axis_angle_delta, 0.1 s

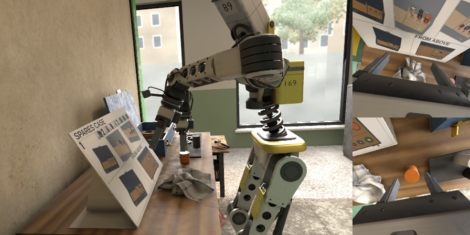R 355 47 81, 3 0 -100, -5 -100 0, 66. L 431 276 181, 42 -2 -91, -5 -100 0, 110. Base. Camera 310 1045 403, 7 -98 -19, -100 -5 -6

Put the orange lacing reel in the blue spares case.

right position: 0.0 0.0 0.2; rotation: 0.03 1.00 0.02 1.6
left position: 0.0 0.0 0.0
base: 0.0 0.0 0.0
